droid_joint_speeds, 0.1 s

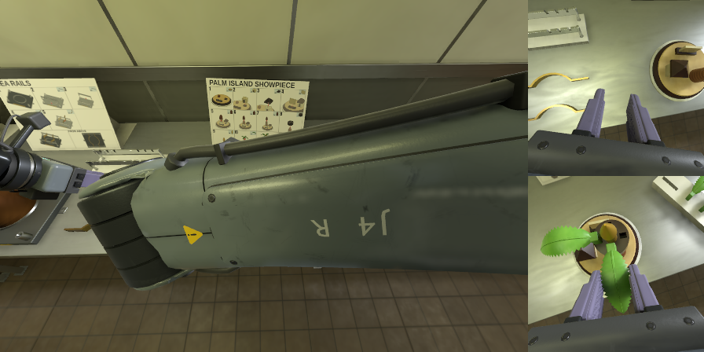R joints 141 -6 -108 104 -68 21 29, 428 68 257, 42 -8 -90, -18 -98 0, 36. L joints 152 74 -126 118 -79 14 -65, 467 377 284, 43 -15 -89, -32 -95 0, 32. Torso joints 553. Base. Camera 231 -2 635, 56 -1 -83, -2 -100 0

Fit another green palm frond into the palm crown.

[0.00, 0.00, 0.00, 0.00, 0.00, 0.00, 0.00, 0.48, 0.00, 0.00, 0.00, 0.00, 0.00, 0.00, 0.00, 0.66, 0.000, 0.000, 0.000, 0.00]
